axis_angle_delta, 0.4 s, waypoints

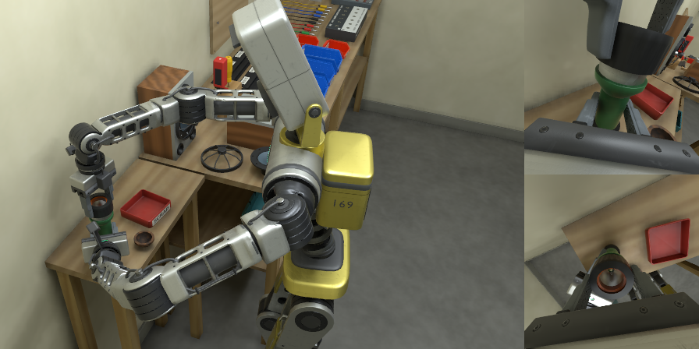R 544 18 1014, -1 0 -100, -36 -93 1, 66. L 546 16 924, 40 -88 -24, -91 -42 0, 42. Base. Camera 34 1005 1960, 7 -78 -62, -99 -13 4

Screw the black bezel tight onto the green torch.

right position: 0.1 0.1 0.0; rotation: 0.01 -0.01 -1.00 28.9; gripper: 7.8
left position: 0.0 0.0 -0.1; rotation: -0.47 -0.71 -0.53 0.1; gripper: 3.2
base: 0.0 0.0 0.0
